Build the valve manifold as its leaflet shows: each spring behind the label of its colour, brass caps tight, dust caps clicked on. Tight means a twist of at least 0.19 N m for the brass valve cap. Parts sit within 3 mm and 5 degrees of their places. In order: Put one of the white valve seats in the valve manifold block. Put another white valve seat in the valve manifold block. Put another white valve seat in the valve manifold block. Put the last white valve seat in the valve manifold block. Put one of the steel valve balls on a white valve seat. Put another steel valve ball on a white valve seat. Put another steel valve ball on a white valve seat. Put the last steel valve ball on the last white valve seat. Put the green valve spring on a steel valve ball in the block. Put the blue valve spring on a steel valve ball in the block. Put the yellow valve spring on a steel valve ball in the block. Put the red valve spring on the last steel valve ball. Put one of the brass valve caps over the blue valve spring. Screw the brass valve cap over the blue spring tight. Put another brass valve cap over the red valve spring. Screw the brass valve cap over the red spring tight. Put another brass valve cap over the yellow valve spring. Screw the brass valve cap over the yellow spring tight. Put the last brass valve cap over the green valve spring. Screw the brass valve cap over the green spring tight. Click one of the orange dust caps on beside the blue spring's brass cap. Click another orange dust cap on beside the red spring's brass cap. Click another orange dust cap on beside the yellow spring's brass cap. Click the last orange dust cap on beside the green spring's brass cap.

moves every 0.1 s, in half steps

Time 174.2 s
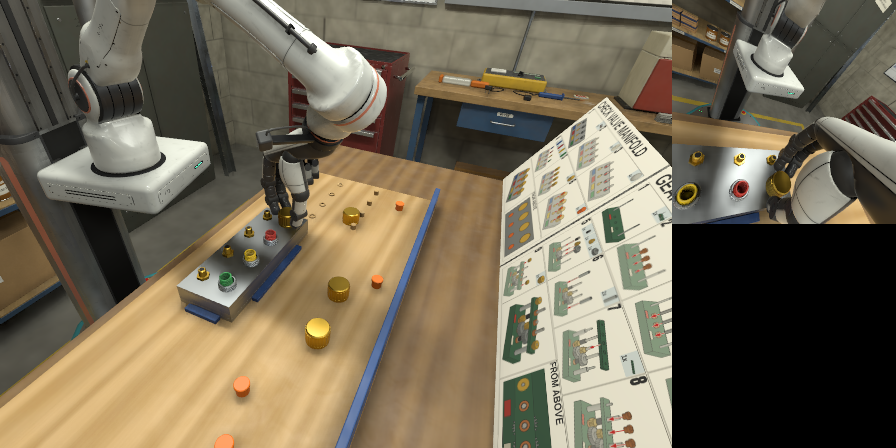C535 R483593394500600500440500580039t520536677i534597679m509597678r485561579l469559572e425494423

R498500504500404500500r501500501l500500501
R500500504499390502500m500500499r501496504l499500504
R501498503499392502500t501500500i499499499m500499500r501497509l499499505
R498498504498390504500r500499506l501497507
R497498503498390504500r499500504l501498504
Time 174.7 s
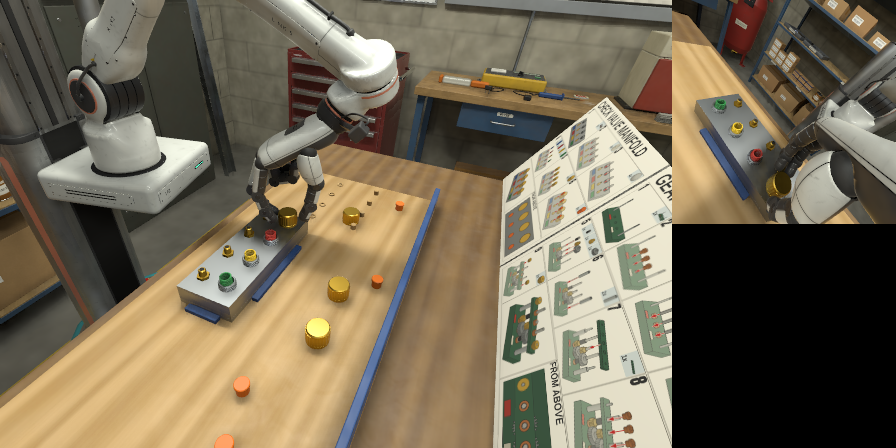C535 R483593395501600501400501504040t521536677i533597678m509597678r487557587l468558578e427491435

R498498504499388502500r499500503l501500502
R499496502499390502500l501500502
R497496501497390501500r500500503l501500502
R497496501498390499500r500500503l500500502
R497496503498392499500r500500503l500500502
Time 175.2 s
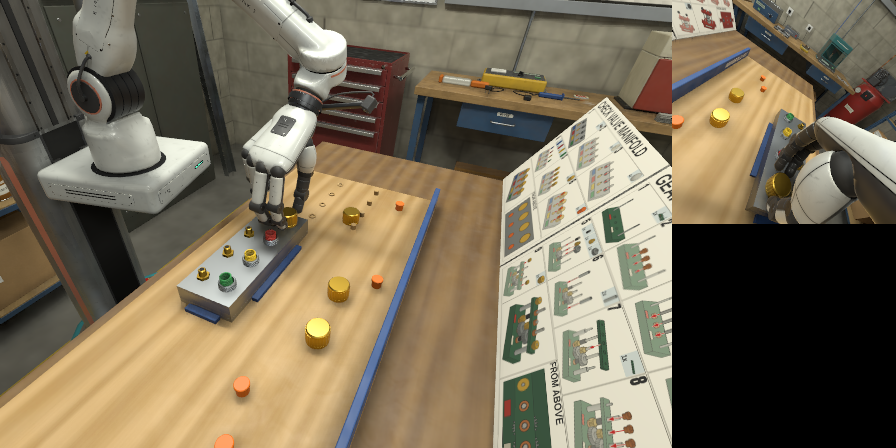C535 R483593394500600501445501416040t521536677i533597678m509597678r486557591l469557582e410478447

R498496504498392499500r500500503l500499502
R497498503499398497500l501499501
R495498502501404498500l501499501
R495496502501414498500l501499501
R497496501499424497500
